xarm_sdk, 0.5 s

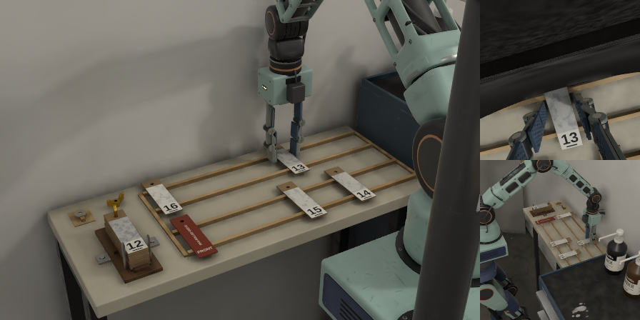R 584 -83 30, 0 0 -100, 0 -100 0, 44. Base. Camera -452 579 738, 76 -41 -51, -48 -88 -1
arm.set_servo_cartesian([583.6, -82.5, 30.0, 179.7, 0.2, -0.2])
arm.set_gripper_position(272)
base.move(0.0, 0.0, 0.0)

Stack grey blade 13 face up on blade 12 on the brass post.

arm.set_servo_cartesian([583.6, -82.5, 30.2, 179.6, 0.2, -0.2])
arm.set_gripper_position(161)
base.move(-0.2, -0.2, 0.0)
